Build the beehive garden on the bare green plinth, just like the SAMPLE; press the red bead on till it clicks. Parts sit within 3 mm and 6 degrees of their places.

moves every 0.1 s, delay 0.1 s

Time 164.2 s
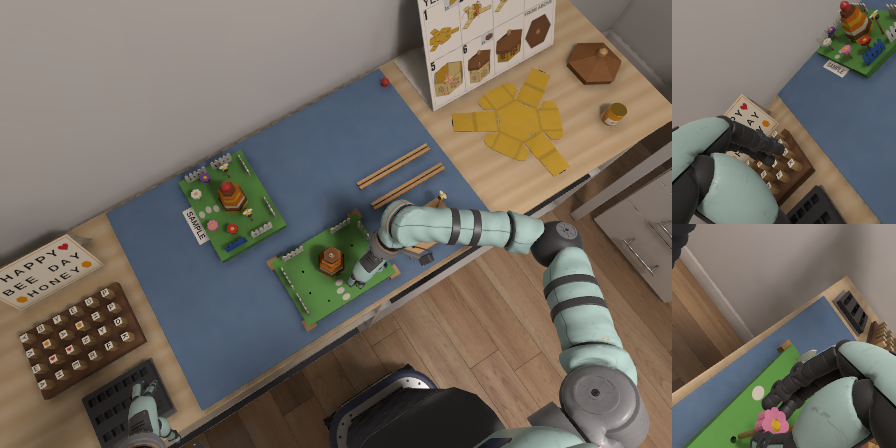C571 R512753306499600503423501436018t513521604i520550606m506553605e601711311 L423712241500600500552500414081t513510603i518411604m503411605e436645150

hold
hold
R501502499
R501506499
R501505500
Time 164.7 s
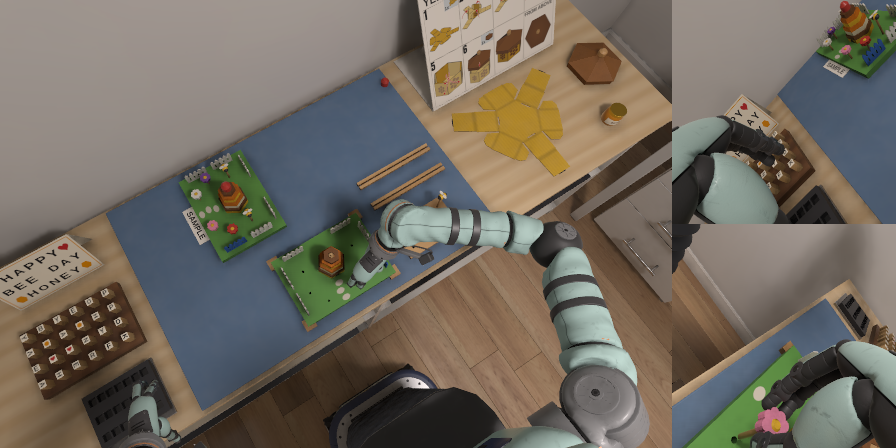C571 R512754306499600503423501436018t513521604i520550606m506553605e601711311 L423712241500600500552500414081t513510603i518411604m503411605e436645150

R501502500
R501501499t501506499
R501502499
hold
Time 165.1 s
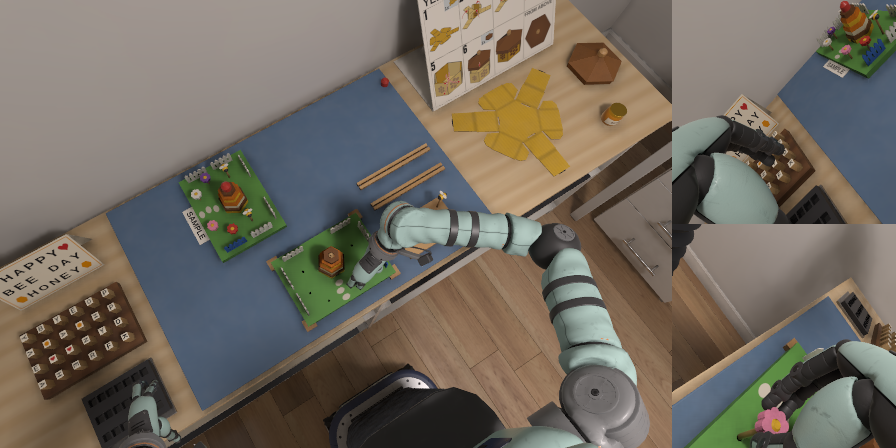C571 R512756307499600503423501436018t513521604i520550606m506553605e601713311 L423712241500600500552500414081t513510603i518411604m503411605e436645150

hold
hold
R501502499
R501505499
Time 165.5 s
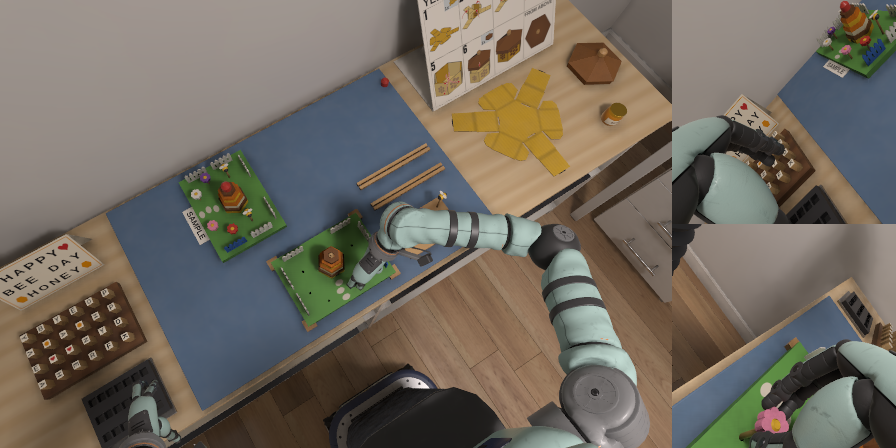C571 R512757306499600503423501436018t513521604i520550606m506553605e601713310 L423712241500600500552500414081t513510603i518411604m503411605e436645150

R501503500
R501500500501500500500
hold
hold
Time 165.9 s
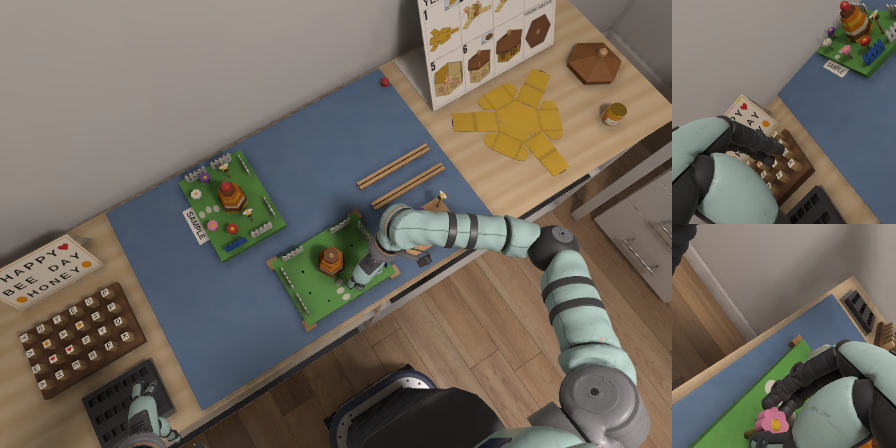C571 R512759307499600504423502436018t513521604i520550606m506553605e601714310 L423712241500600500552500414081t513510603i518411604m503411605e436645150

Rt500504499i499498499m500498499
Rt500501500i500499500m500499500
Rt500499500i500501500m500501500
Rt500499500i500502500
Rt500498500i500502500m500502500
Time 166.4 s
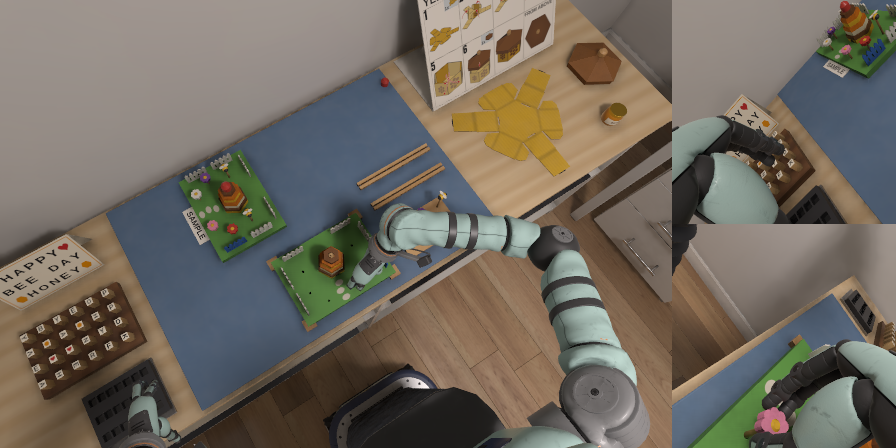C571 R512759307499600504423502436019t513520605i520550606m506554606e601714310 L423712241500600500552500414081t513510603i518411604m503411605e436645150

Rt500498500i500503500m500503500
Rt500495500i500507500m500506500
Rt500491500i500514500m500510500
Rt500494500i500512500
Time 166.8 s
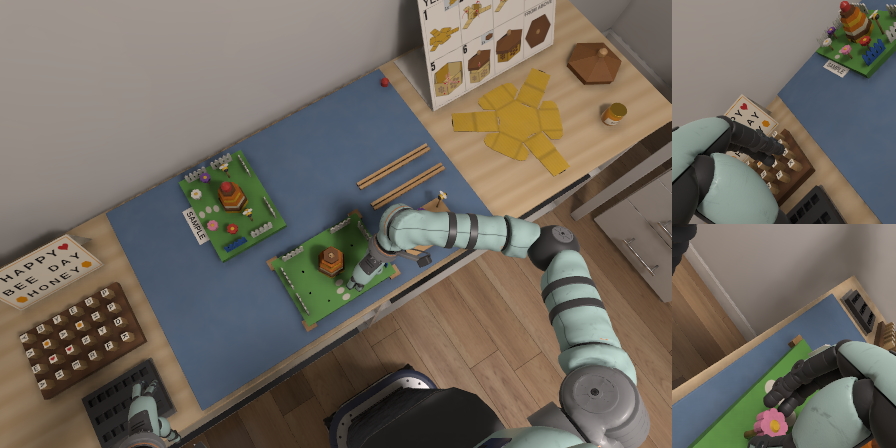C571 R512759307499600504423502436025t513518605i520554606m506557606e601714310 L423712241500600500552500414081t513510603i518411604m503411605e436645150

Rt500498500
Ri500502500
hold
hold
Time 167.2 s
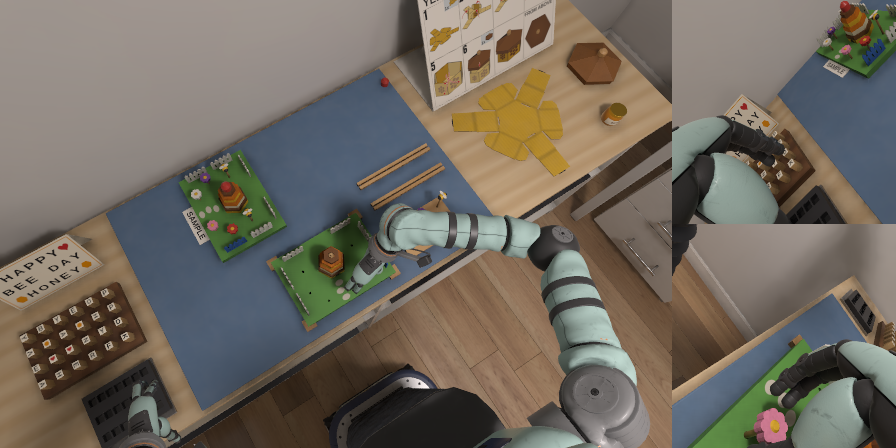C571 R512759307499600504423502436040t513513605i520566606m506565606e601714310 L423712241500600500552500414081t513510603i518411604m503411605e436645150

hold
R503485502500502500500
R506472506500505500500
R510474512499511500500
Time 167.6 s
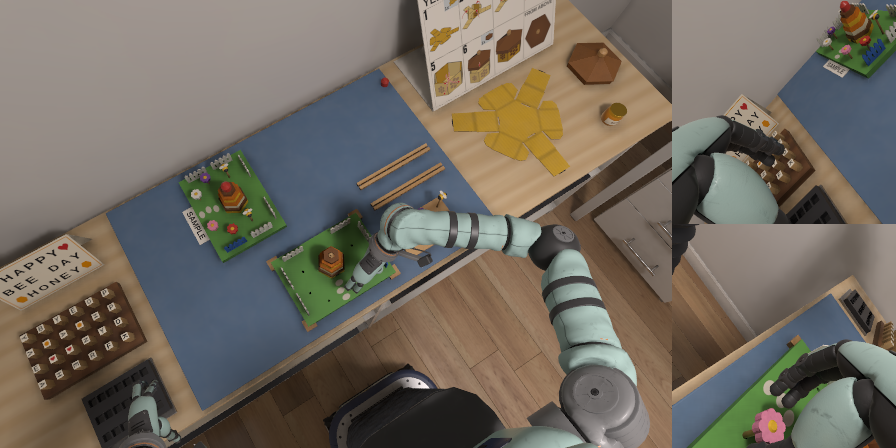C571 R513756307499600504423502437040t513513605i520565606m506565606e601712311 L423712241500600500552500414081t513510603i518411604m503411605e436645150

R514482518499516500500
R517488521499517500500
R517492521499517500500
R516494521499518500500
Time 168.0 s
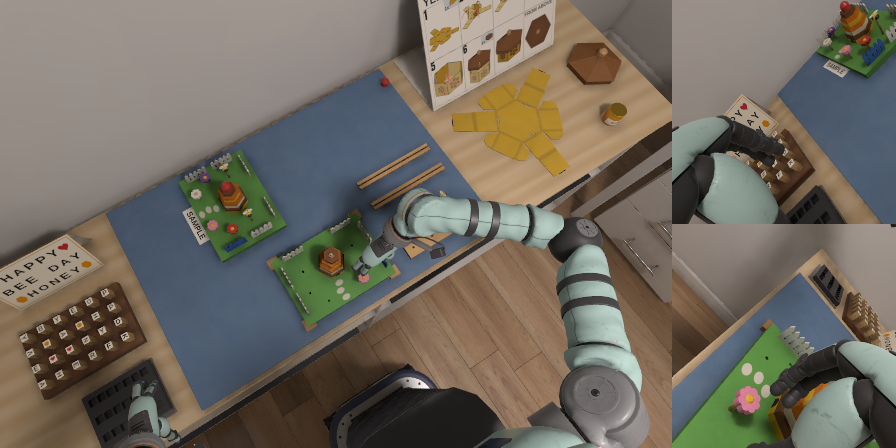C571 R518748314500600503411501455040t513513605i520565606m506565606e609706312 L423712241500600500552500414081t513510603i518411604m503411605e436645150

R516495521500518500500
R516496521500517500500
R516497521499517500500
R517497521499518500500
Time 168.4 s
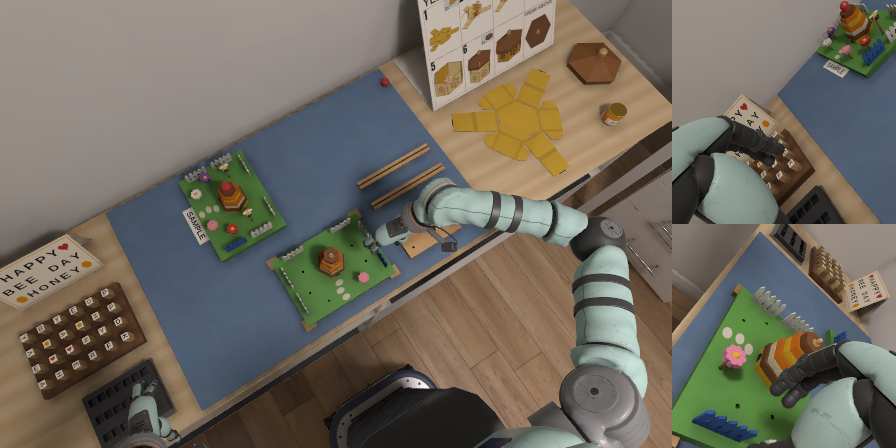C571 R525746324500600502402501480040t513513605i520565606m506565606e618703310 L423712241500600500552500414081t513510603i518411604m503411605e436645150

R517499521500518500500
R516502521500518500500
R515505520500517500500
R513513516500514500500
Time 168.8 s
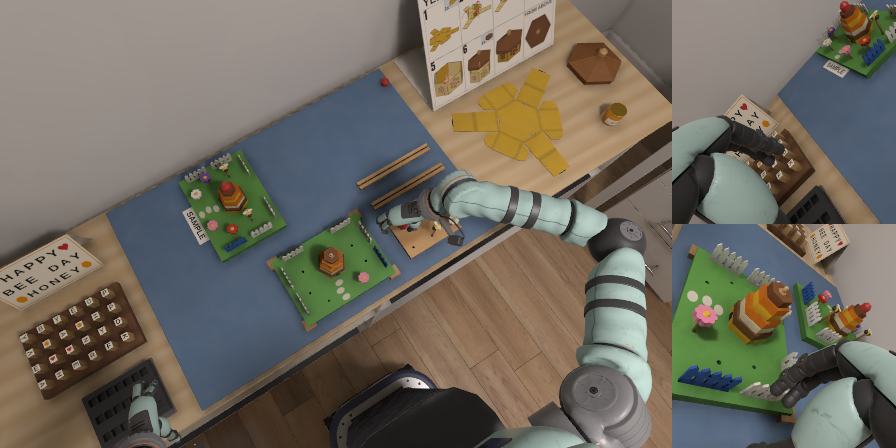C571 R532746334501600500400501508040t513513605i520565606m506565606e624701309 L423712241500600500552500414081t513510603i518411604m503411605e436645150

R510518511500510500500
R506513506500505500500
hold
R500499499501500500500
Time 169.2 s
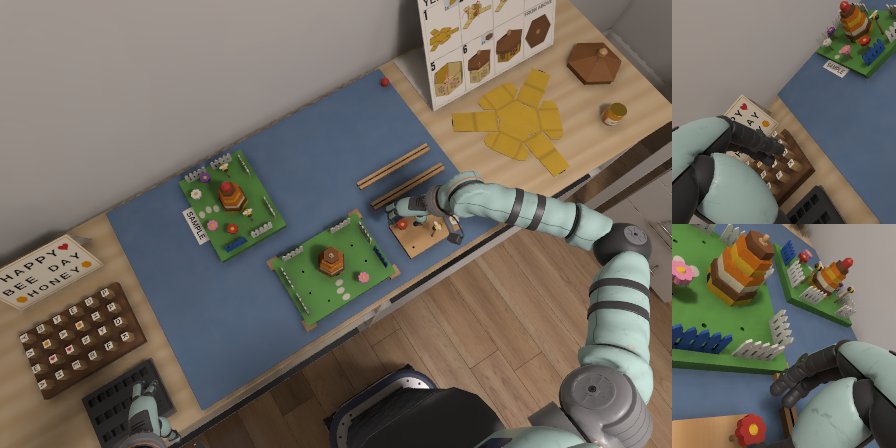C571 R537753339500600499403501524040t513513605i520565606m506565606e626703307 L423712241500600500552500414081t513510603i518411604m503411605e436646150

hold
hold
R501506499t500501500i500497500m500499500
R501512500t500506499i499495499m500497499
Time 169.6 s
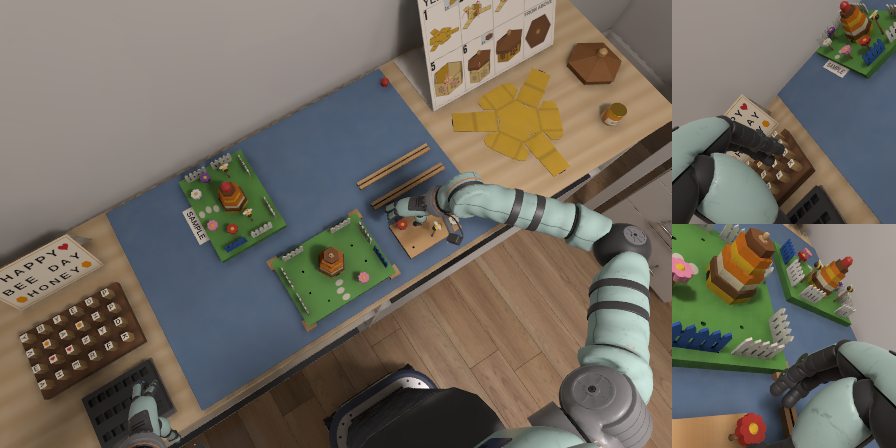C571 R536753339501600500403500524040t513513605i520565606m506565606e626703307 L423712241500600500552500414081t513510603i518411604m503411605e436645150

R500514500500501501500t500502500i500498500m500498500
R500513500
R501507499500500500500i500501500
hold
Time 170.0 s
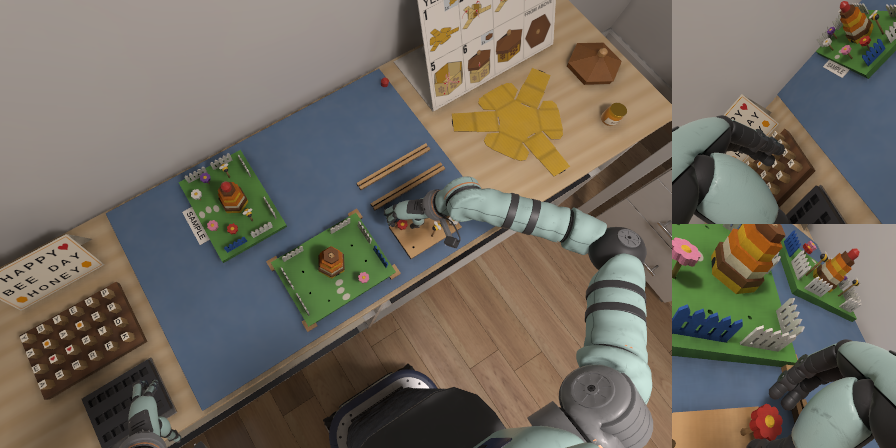C571 R536759340500600500403500525035t513516604i520563606m506563605e626706306 L423712241500600500552500414081t513510603i518411604m503411605e436646150

hold
hold
Rt500505500i500494500m500494500
hold
Rt500505500i500494500m500494500
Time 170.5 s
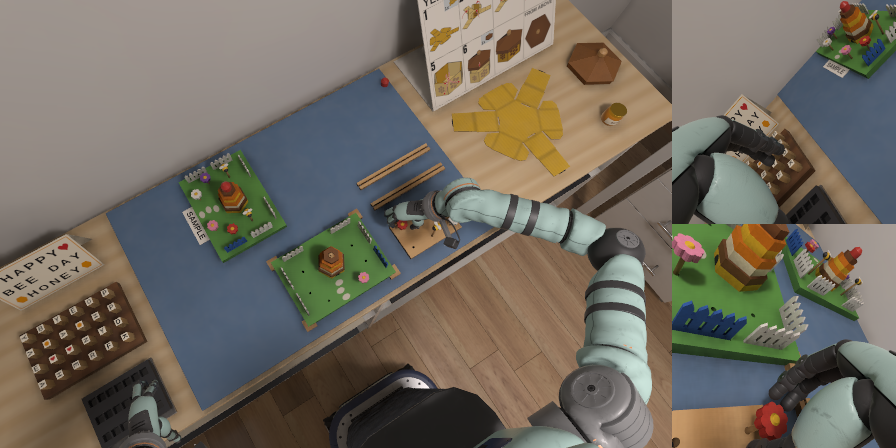C571 R536760339500600500403500524031t513517605i520560606m506561606e626707306 L423712241500600500552500414081t513510603i518411604m503411605e436645150

Rt500505500i500494500m500494500
Rt500505500i500494500m500494500
Rt500505500i500494500m500494500
Rt500502499i500498499m500498499
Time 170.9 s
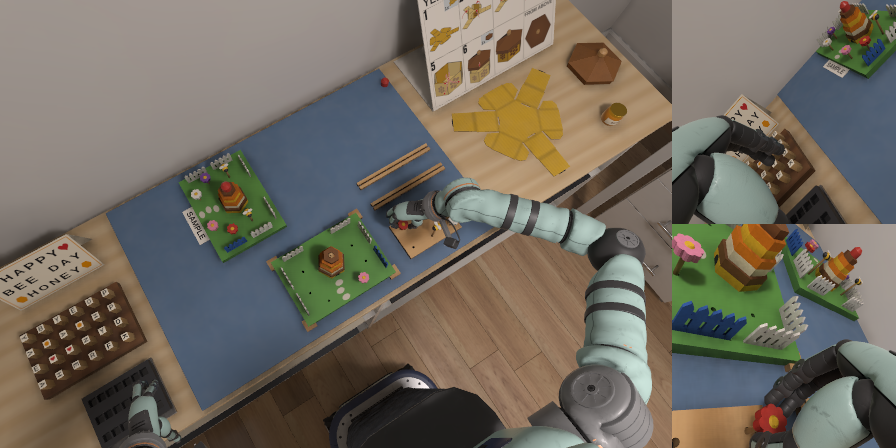C571 R536760339500600500403500524020t513521605i520553606m506555606e626707306 L423712241500600500552500414081t513510603i518411604m503411605e436645150

Rt500505498i499498499m499497498
R501492500
R500478499m500498499
R496466494
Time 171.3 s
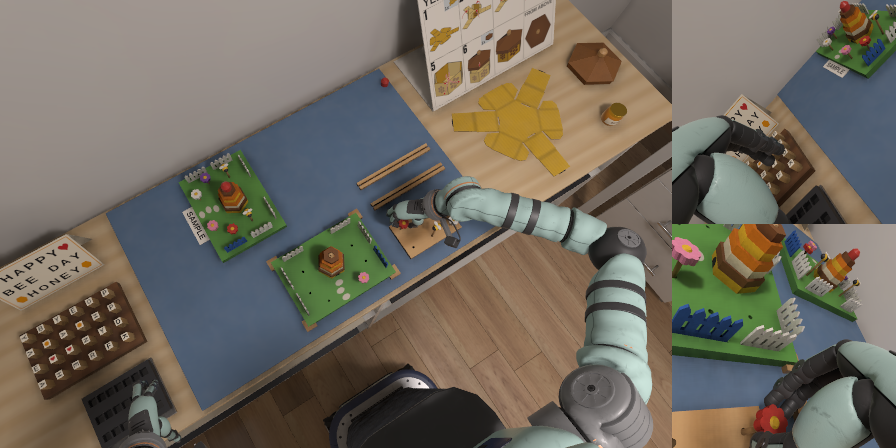C571 R536757340500600500403500524019t513522604i520553605m505554605e626706306 L423712241500600500552500414081t513510603i518411604m503411605e436646150

R489458488
R479463479
R469477470
R465494466
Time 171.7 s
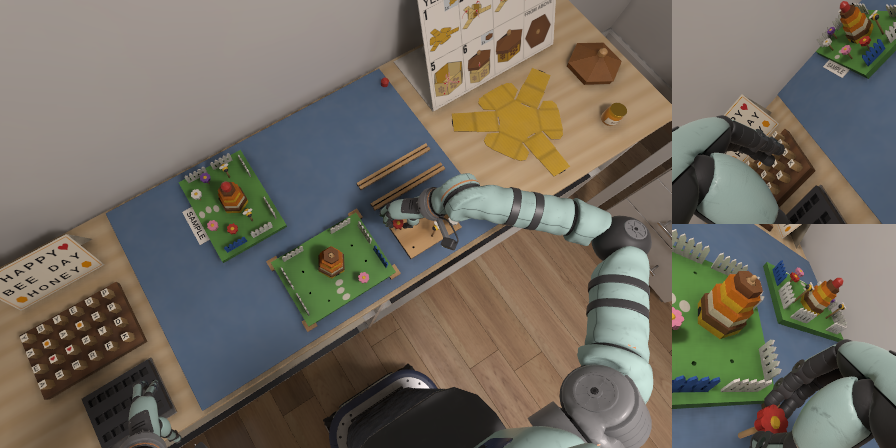C571 R529742333500600500403500524019t513522604i520553605m506554605e624699309 L423712241500600500552500414081t513510603i518411604m503411605e436645150

R465509466
R473521473
R485530484
R495526493
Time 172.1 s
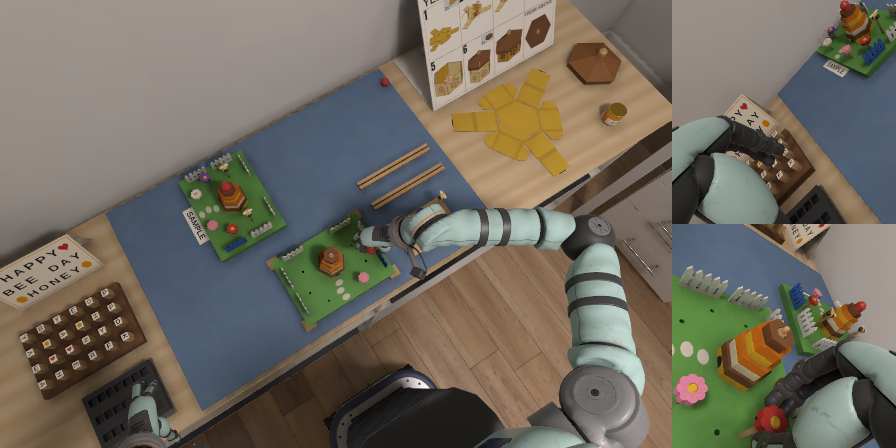C571 R515748320500600500403500524019t513522604i520553605m506554605e612704312 L423712241500600500552500414081t513510603i518411604m503411605e436646150

R499511497
hold
hold
hold
R501501500501495500500
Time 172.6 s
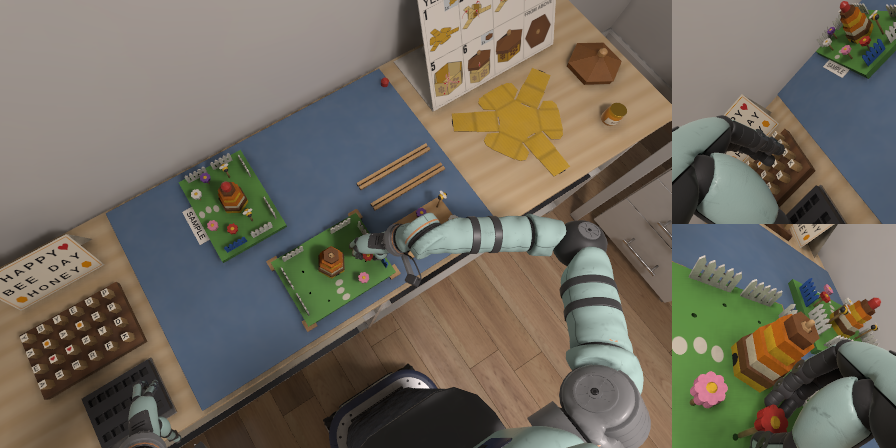C571 R514754319500600500403500524019t513522604i520553605m506554605e611709311 L423712241500600500552500414081t513510603i518411604m503411605e436645150

R500503500501491500500
R500503499501492499500
R500502499501495499500
R501502499500497500500
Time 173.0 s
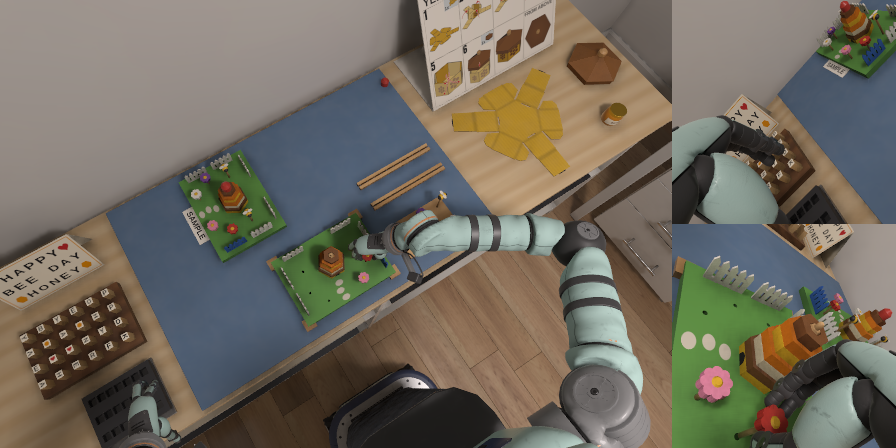C571 R514755319501600501401501515019t513522604i520553605m506554605e610709311 L423712241500600500552500414081t513510603i518411604m503411605e436645150

R501501499
R501501499
R501502499
hold
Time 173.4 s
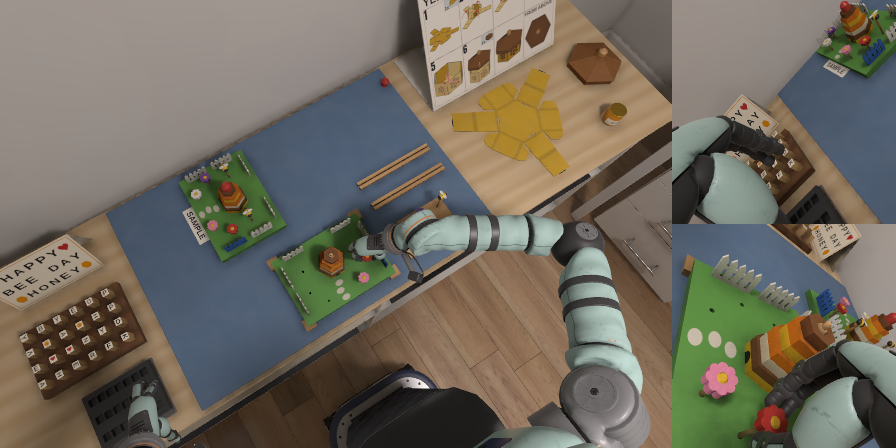C571 R514756319501600501401501512019t513522604i520553605m506554605e610709310 L423712241500600500552500414081t513510603i518411604m503411605e436645150

Rt499504500
hold
hold
R501502500
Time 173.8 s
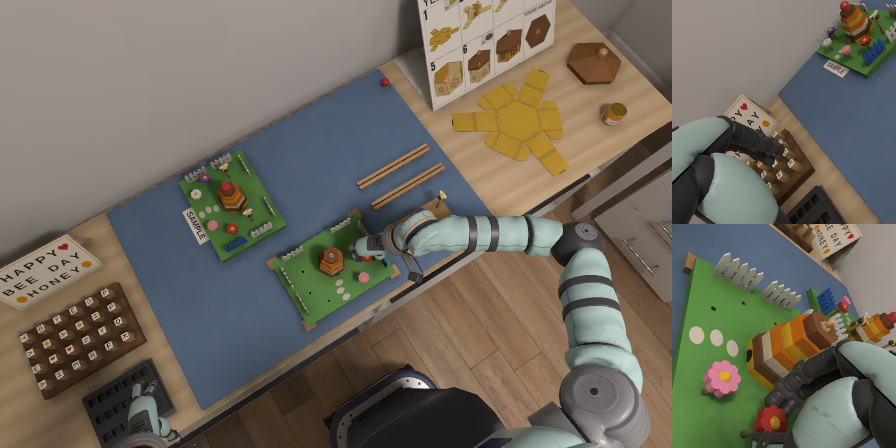C571 R514757319501600501401501512019t513522605i520553605m506554605e610710310 L423712241500600500552500414081t513510603i518411604m503411605e436645150

R501505500
R501503499
hold
hold
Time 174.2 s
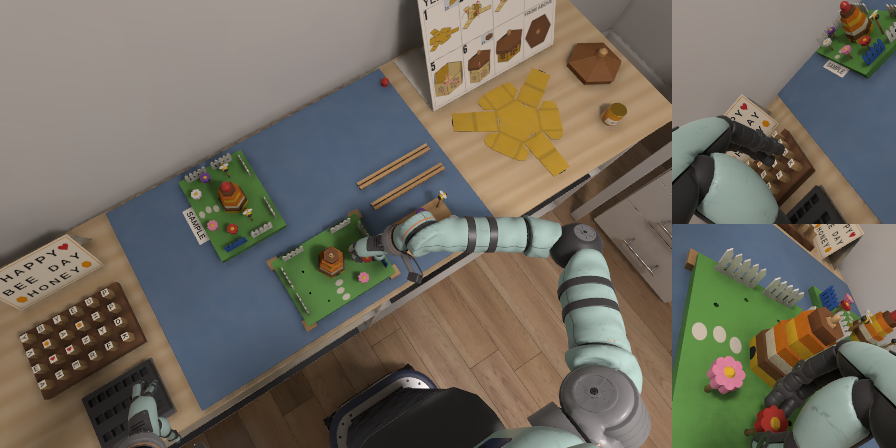C571 R514759319501600501401501512019t512522605i520552605m506554605e610711310 L423712241500600500552500414081t513510603i518411604m503411605e436645150

Rt500503499i500499500
Rt500501500m500499500
Rt500499500i500501500m500501500
Rt500499500i500502500m500502500
Rt500498500i500503500m500502500
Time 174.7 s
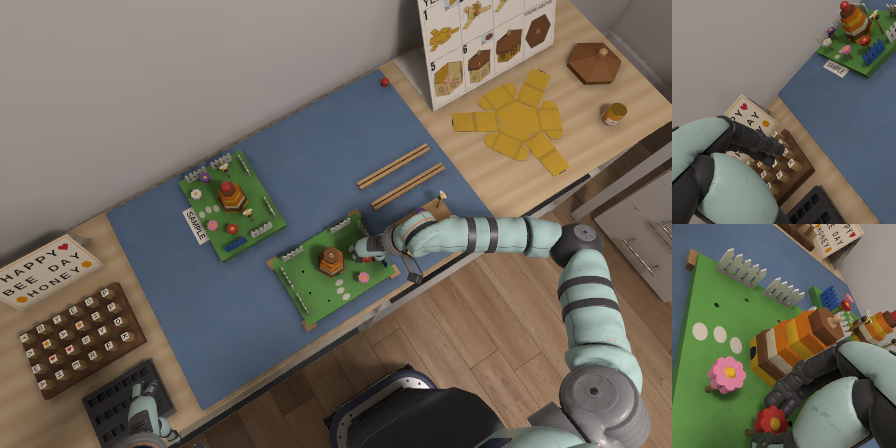C571 R514759319501600501401501512020t512521605i520553606m506555606e610711310 L423712241500600500552500414081t513510603i518411604m503411605e436645150

Rt500497500i500503500m500503500
Rt500495500i500507500m500506500
Rt500493500i500510500m500509500
Rt500495500
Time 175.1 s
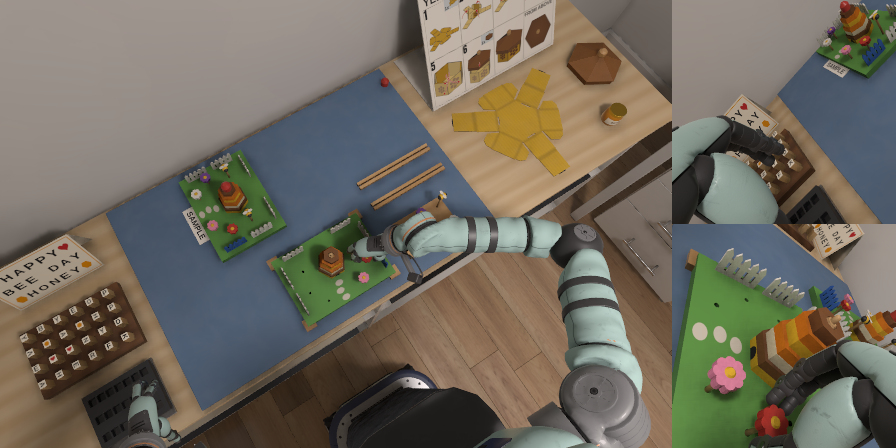C571 R514759319501600501401501512027t512518605i520557606m506558606e610711310 L423712241500600500552500414081t513510603i518411604m503411605e436645150

hold
hold
Rt501500500
hold
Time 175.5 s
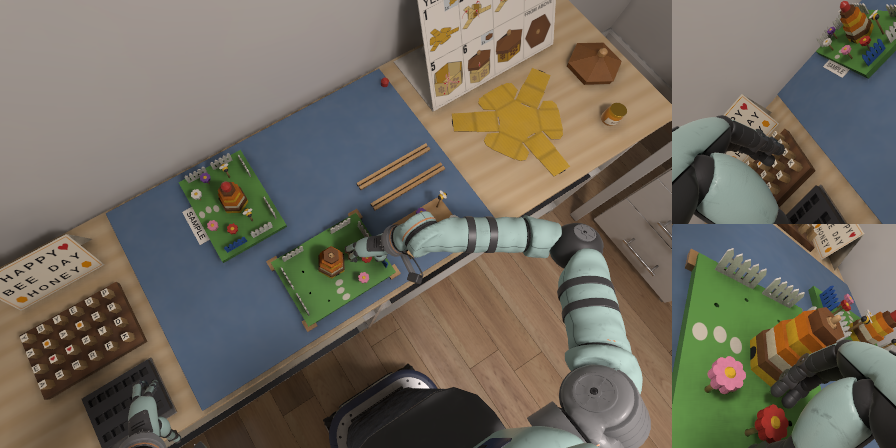C571 R514759319501600501401501512039t512513605i520565606m506566606e610711310 L423712241500600500552500414081t513510603i518411604m503411605e436645150

hold
hold
R502487501
R506475504500501500500
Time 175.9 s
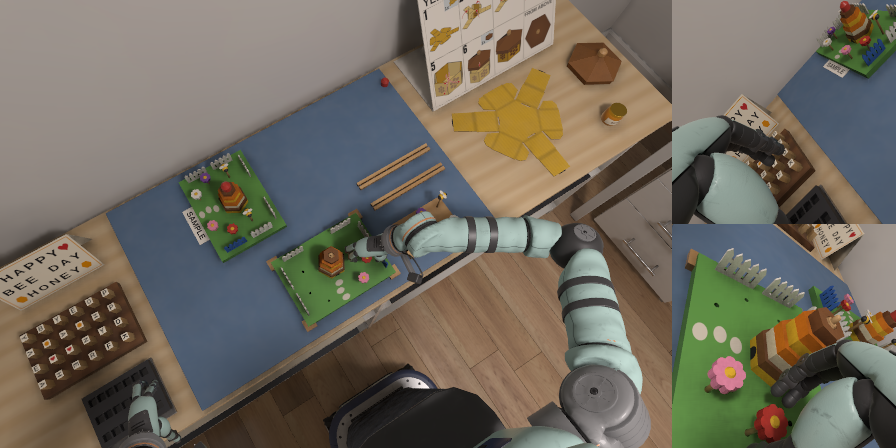C571 R514759319501600501401501512040t513513605i520565606m506566606e610711310 L423712241500600500552500414081t513510603i518411604m503411605e436645150

R516473512500502500500
R527478520500502500500
R533484526499503500500
R536490528499504500500
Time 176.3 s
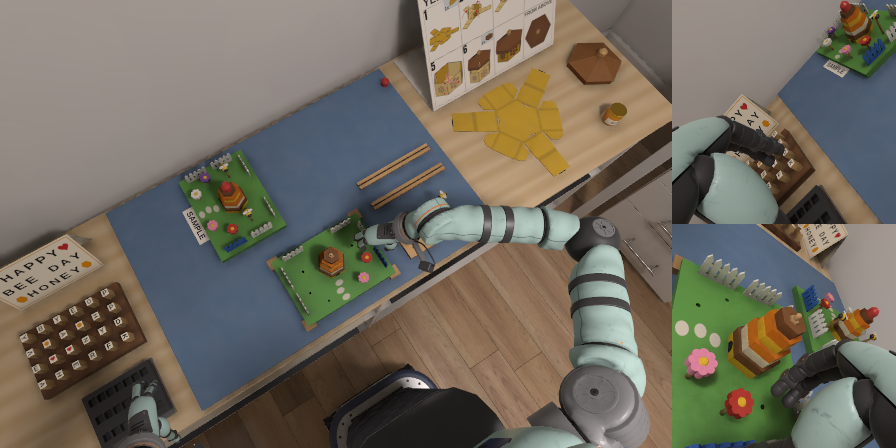C571 R521749324501600502401501514040t513513605i520565606m506566606e616703311 L423712241500600500552500414081t513510603i518411604m503411605e436645150

R536494529500504500500
R536496529500503500500
R536500528500503500500
R534505526500503500500
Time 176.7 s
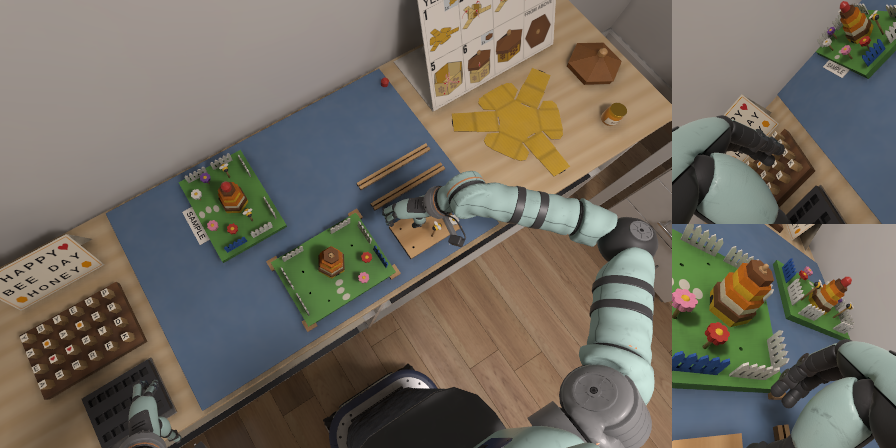C571 R537746337501600501402500520040t513513605i520565606m506566606e628698308 L423712241500600500552500414081t513510603i518411604m503411605e436646150

R525513519500503500500
R515519511
R507513504
hold
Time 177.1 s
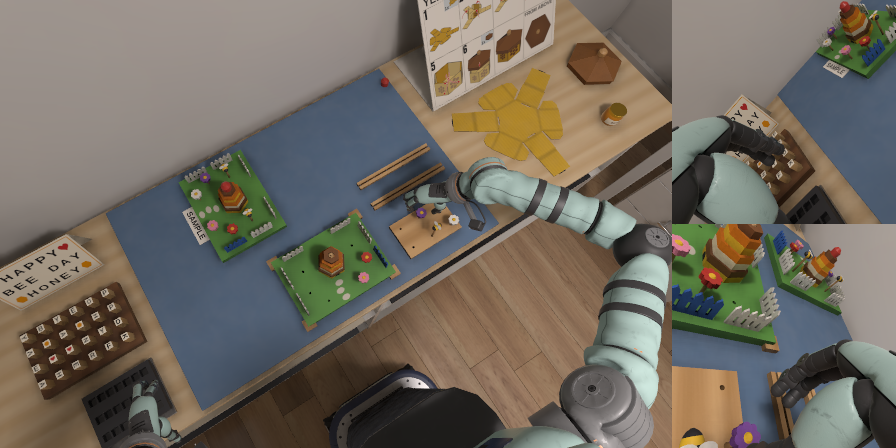C571 R548752346500600500403500523040t513513605i520565606m506566606e633699305 L423712241500600500552500414081t513510603i518411604m503411605e436646150

R500499499500500500500
hold
hold
R500505500t500501500i500499500m500499500
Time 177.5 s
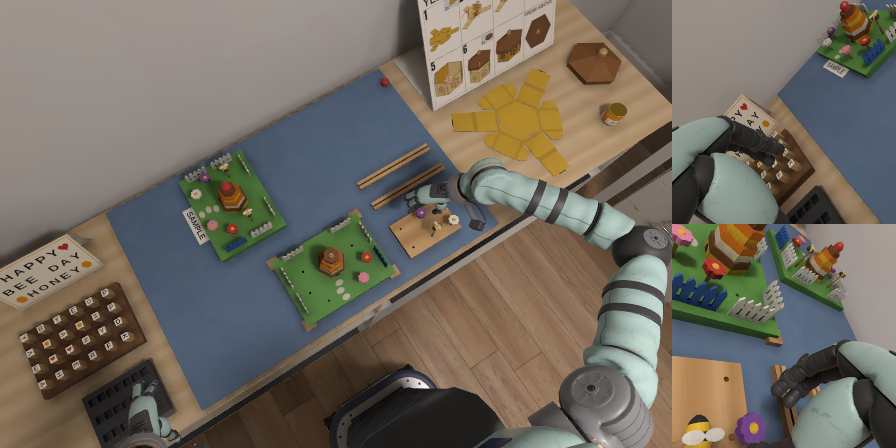C571 R548753346500600500403500523040t513513605i520565606m506566606e633699305 L423712241500600500552500414081t513510603i518411604m503411605e436645150

R500512500500501500500t500506499i500497499m500496499
R500515500t500502500i500498500m500497500
R501513499t500507499i500496500m500496499
R501507499t500499500i501500500m499500500
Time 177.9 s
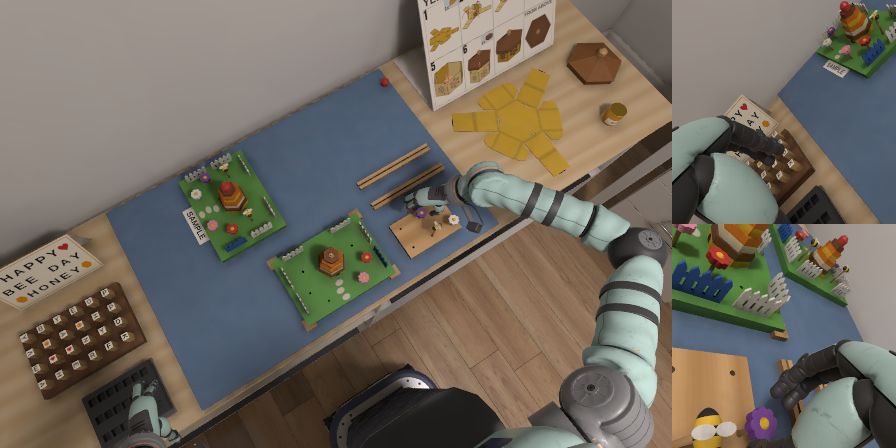C571 R548758347500600500403500524034t513517604i520563605m506563605e632702304 L423712241500600500552500414081t513510603i518411604m503411605e436646150

Rm500501500
Ri500501500
hold
Rt500502500i500498500m500497500
Rt500505500i500495500m500495500
Rm500495500
